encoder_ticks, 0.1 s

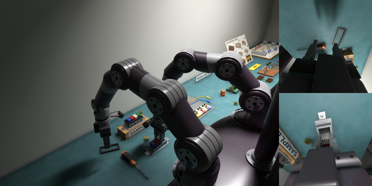R joints -21 46 32 85 1 18 110, 422 -45 51, -1 0 -100, -100 -1 1, 27. L joints 5 45 21 77 0 36 60, 523 226 134, 1 0 -100, 90 -43 1, 54. Torso joints 807. Base. Camera -140 566 817, 66 -56 -50, -66 -75 -4
1804,2566,2410,3017,2062,2251,3297,27,2099,2565,2285,2923,2049,2462,2730,54,807,0,0,2048

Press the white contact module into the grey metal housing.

1805,2592,2412,2999,2058,2243,3301,17,2099,2570,2282,2917,2049,2467,2730,54,806,0,0,2048
